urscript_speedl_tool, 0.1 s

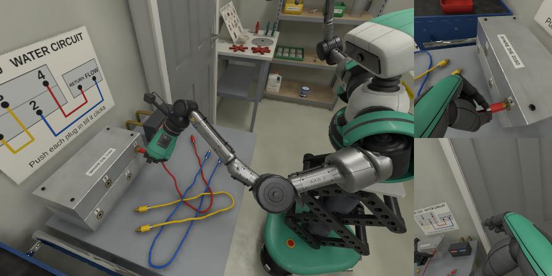R 288 132 929, -55 52 -65, -82 -18 55, 96, tips 15 -12 123, 21 106 124, 4 106 125, -13 107 122, -28 104 102. L -205 503 469, -50 77 40, 31 -27 91, 0, tips 15 -36 125, 16 -56 126, 6 -43 75, -10 -40 66, -21 -39 60. Base. Camera 603, -1 68 73, 100 1 0

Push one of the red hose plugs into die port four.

speedl(in_tool([0.000, 0.000, 0.000, 0.00, 0.00, 0.00]), a=5) # right
rq_move(0) # right
set_thumb([0.000, 0.000, 0.000]) # right
set_index([0.000, 0.000, 0.000]) # right
set_middle([0.000, 0.000, 0.000]) # right
set_ring([0.000, 0.000, 0.000]) # right
set_little([0.000, 0.000, 0.000]) # right
speedl(in_tool([0.014, 0.003, -0.001, 0.00, 0.00, 0.00]), a=5) # left
rq_move(255) # left
set_thumb([0.015, -0.110, -0.048]) # left
set_index([0.023, 0.105, -0.056]) # left
set_middle([0.000, 0.004, -0.023]) # left
set_ring([0.001, -0.002, -0.024]) # left
set_little([-0.002, 0.000, -0.010]) # left
set_base([0.000, 0.000, 0.00])
